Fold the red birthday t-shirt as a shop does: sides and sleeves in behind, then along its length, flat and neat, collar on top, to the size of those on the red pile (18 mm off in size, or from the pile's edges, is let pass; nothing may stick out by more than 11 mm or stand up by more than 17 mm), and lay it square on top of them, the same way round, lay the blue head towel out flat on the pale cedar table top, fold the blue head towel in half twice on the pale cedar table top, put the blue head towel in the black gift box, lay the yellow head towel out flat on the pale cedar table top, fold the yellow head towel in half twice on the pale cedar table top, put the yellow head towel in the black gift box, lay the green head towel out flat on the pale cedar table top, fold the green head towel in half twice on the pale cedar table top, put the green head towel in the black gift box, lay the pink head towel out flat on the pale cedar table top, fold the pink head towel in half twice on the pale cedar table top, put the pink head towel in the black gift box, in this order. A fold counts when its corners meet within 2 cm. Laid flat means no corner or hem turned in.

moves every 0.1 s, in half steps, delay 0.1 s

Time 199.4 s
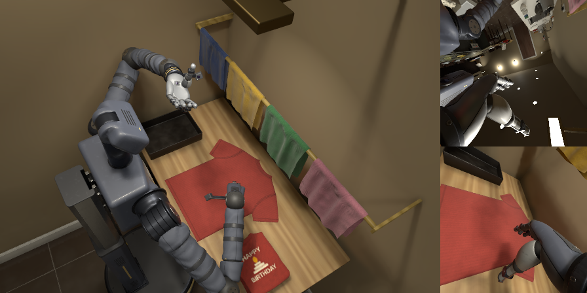C555 R525827408501600500512500599096t515488623i521606624m504606625r487607622l472604602e516799308 L494676431554424465503461592096t515512623i521394624m504394625r487393622l472396602e420735524

L602590618419480603500
L585620606426482602500e479566512
L563644591431482600500e478566510
L540660571436484598500e477558507
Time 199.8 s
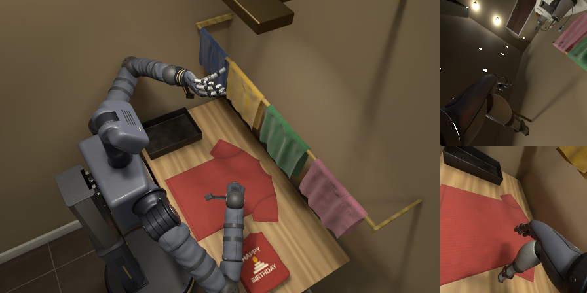C555 R525827408500600500512500599096t515488623i521606624m504606625r487607622l472604602e516799308 L513698453595468504501513599096t515512623i521394624m504394625r487393622l472396602e417746527

L519664555443484593500e473552505
L497660539449486586500e475546502
L479650526456488581500e476542500
L465636514463488575500e475538502
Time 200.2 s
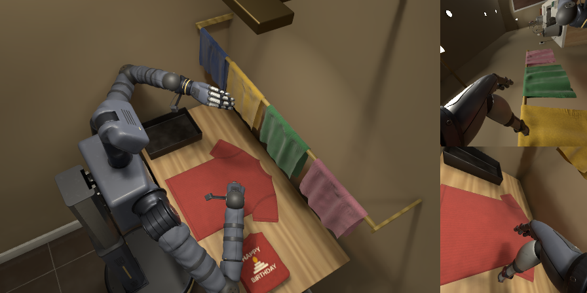C555 R525827408500600500512500599096t515488623i521606624m504606625r487607622l472604602e516799308 L515739465589544513466544583096t515512623i521394624m504394625r487393622l472396602e410760528

L457618507469490567500e478528499
L453598500475492559500e480522500
L455580497479494550500e486518498
L460564495484496539500e485516500
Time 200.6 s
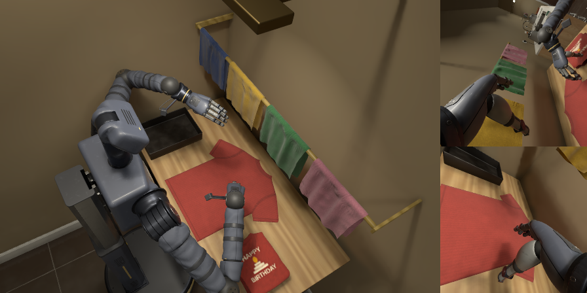C555 R525827408501600500512500599096t515488623i521606624m504606625r487607622l472604602e516798308 L504763465560580504442540571096t515512623i521394624m504394625r487393622l472396602e405765527

L469546496488498530500e489510499
L477530498493498521500e494506499
L487512499497498512500e497502501
L496504498
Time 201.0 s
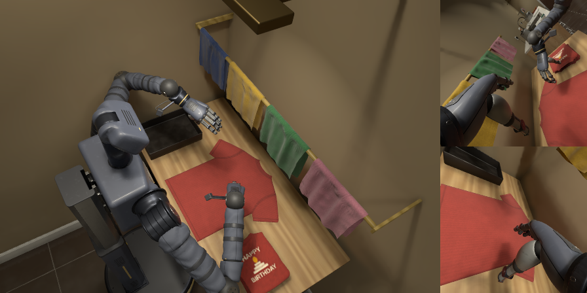C555 R525827408500600500512500599096t515488623i521606624m504606625r487607622l472604602e516799308 L498771465547588500435534568096t515512623i521394624m504394625r487393622l472396602e404767527

hold
hold
hold
Le503510499
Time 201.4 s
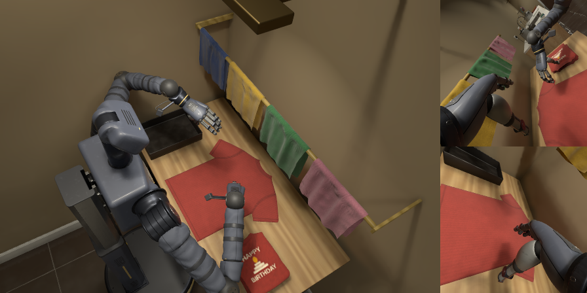C555 R525827408500600500512500599096t515488623i521606624m504606625r487607622l472604602e516799308 L498771464546589500435534568096t515512623i521394624m504394625r487393622l472396602e404767527

Le511532494
Le524552487
Le531562481
Le535564477
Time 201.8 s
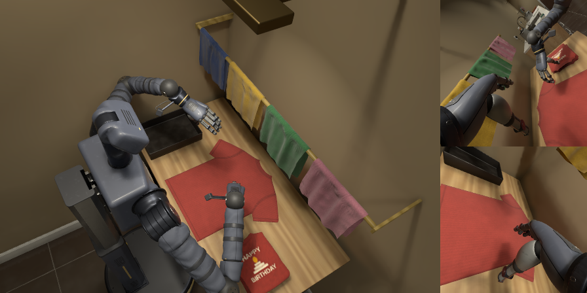C555 R525827408501600500512500599096t515488623i521606624m504606625r487607622l472604602e516798308 L498771464547589500435534568096t515512623i521394624m504394625r487393622l472396602e408776525

Le537564473
Le541564468
L500498500e544564463
Le534546470
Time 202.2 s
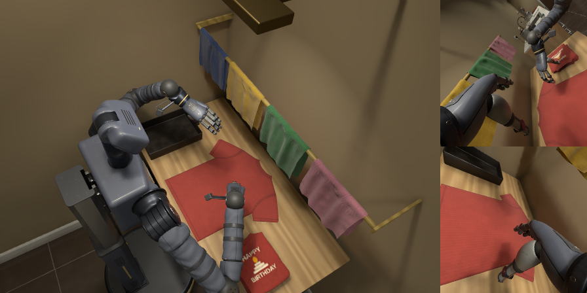C555 R525827408500600500512500599096t515488623i521606624m504606625r487607622l472604602e516799308 L498771464547588500435534568096t515512623i521394624m504394625r487393622l472396602e414787520

L500500500
hold
hold
hold
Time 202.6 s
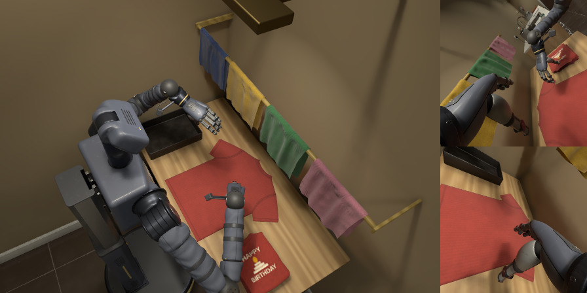C555 R525827408501600500512500599096t515488623i521606624m504606625r487607622l472604602e516798308 L498771464547589500435534568096t515512623i521394624m504394625r487393622l472396602e418792516

hold
Li499500500m500504500
Li498500500m500524497r500516501l500505503
Li496500500m501551480r500544492l502529507
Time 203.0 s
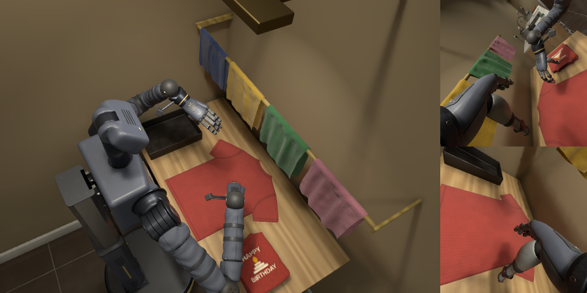C555 R525827408500600500512500599096t515488623i521606624m504606625r487607622l472604602e516798308 L498771464546589500435534568096t515512623i521394624m504396625r487394622l472396602e418792516

Li495500500m502555456r502562465l507558492
Lm502534457r503548448l507559463
Lm501512473r502522458l504534452
Ll501507467
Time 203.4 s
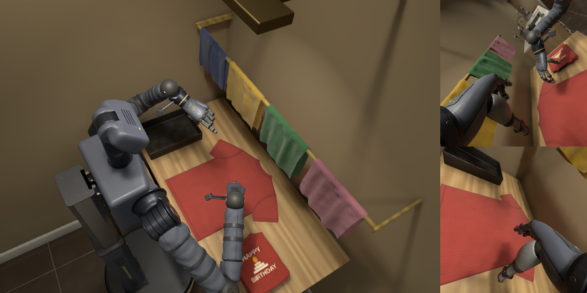C555 R525827408500600500512500599096t515488623i521606624m504606625r487607622l472604602e516798308 L498771464546589500435534568072t515512623i516396624m506455582r490460580l478461583e418792516

Lm500501495l501499489
Rr500499500 Lt500499500r500500498l501500498
R493500506t500501500i500499500m500499500 L501506503r500500498l500500498
R485502513500496500500t500502501i500498501m500498500r500498500l500498501 L503516508502502501500t500498501i500501500r500499496l500499498
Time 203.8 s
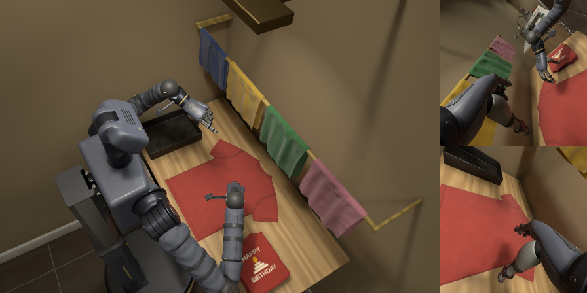C555 R525827408501600500512500599096t515488623i521606624m504606625r487606622l472604602e516798308 L498771464547589500435534568070t515511623i515396624m506456575r490461569l479462562e418792516

R475504521502494501500t500508502i500495501m500496500 L504528515504502502500r500500498
R467504529500492500500t500503501i500497501m500498500r500498500 L507536519505504503500t500497501i500502500r500499498
R457506535500490500500m500497500r500497500l500498501 L507546523508504502500t500497501
R450508541500488500500t500502500i500498500r500498500l500501500 L510554527510506502500t500495501i500499500
